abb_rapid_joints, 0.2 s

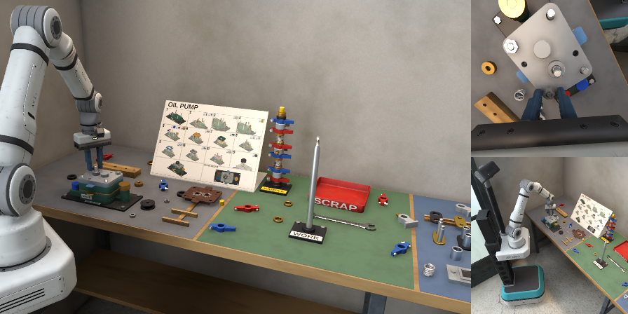R joints -46 32 107 1 41 -44, 419 372 900, 0 1 -100, -100 1 0, 26. Torso joints 483. Base. Camera -112 -967 1459, 62 70 -35, 76 -65 3
MoveAbsJ [-45.8,31.5,106.9,0.7,41.2,-44.2], vmax, fine, tool0;
g_MoveTo 26.0;
Set_torso [483.2];
Set_base [0.0,0.0,0.0];

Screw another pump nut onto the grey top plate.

MoveAbsJ [-45.8,31.6,106.7,0.7,41.4,-74.6], vmax, fine, tool0;
